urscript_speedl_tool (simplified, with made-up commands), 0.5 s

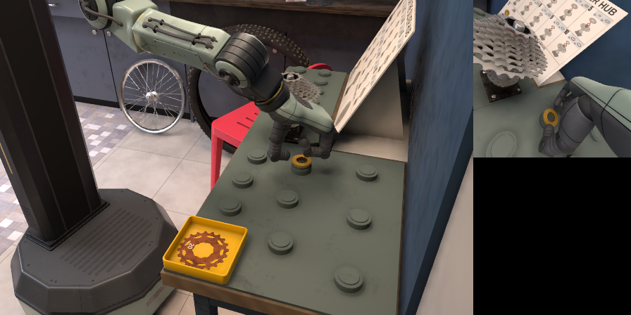R 119 504 710, 0 100 0, 98 0 18, 29, tips 22 23 129, 22 89 130, 8 53 89, -13 48 80. Camera 530, -1 57 82, 100 3 0

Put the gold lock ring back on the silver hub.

speedl(in_tool([0.000, 0.000, 0.012, 0.00, 0.00, 0.00]), a=5)
rq_move(197)
set_thumb([0.000, 0.006, 0.000])
set_index([0.000, -0.006, 0.000])
set_middle([0.000, 0.000, 0.000])
set_ring([0.000, 0.000, 0.000])
